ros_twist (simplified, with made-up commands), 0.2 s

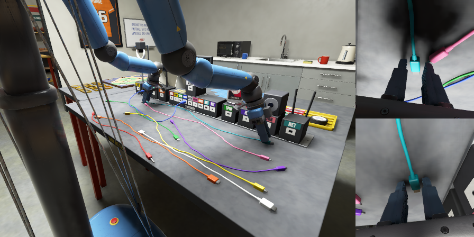R 519 -413 28, 8 -42 -91, 98 18 0, 26. L 493 337 27, -12 41 -91, -96 -27 1, 26. Base. Camera -172 -624 377, 65 65 -39, 71 -71 -1

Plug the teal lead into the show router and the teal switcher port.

right_twist: {linear: {x: 0.002, y: 0.000, z: -0.040}, angular: {x: 0.01, y: 0.03, z: 0.00}}
right_gripper: {position: 0.026}
left_twist: {linear: {x: -0.001, y: 0.003, z: -0.039}, angular: {x: 0.00, y: 0.00, z: 0.00}}
left_gripper: {position: 0.026}
cmd_vel: {linear: {x: 0.000, y: 0.000}, angular: {z: 0.00}}
